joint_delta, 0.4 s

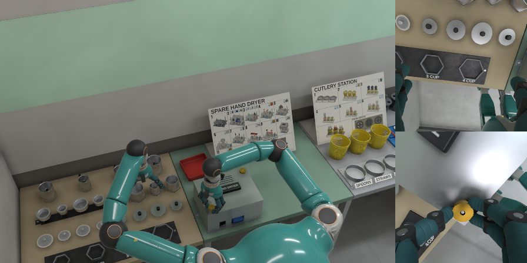R joints 127 28 -65 98 105 -99 -115, 373 86 1001, 0 0 -100, -82 -58 0, 18, tips 0 -18 145, 12 17 147, -12 17 146. L joints 125 86 -70 94 -70 110 -50, 484 328 1086, 0 0 -100, 0 -100 0, 126, tips 0 75 145, 12 -74 147, -12 -74 147. Torso joints 395. Base. Camera -549 521 2346, 68 -28 -68, -39 -92 -1

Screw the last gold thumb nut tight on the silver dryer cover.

R533516457502531539999485t500509497i500492497m500493498 L499501500501500500500500
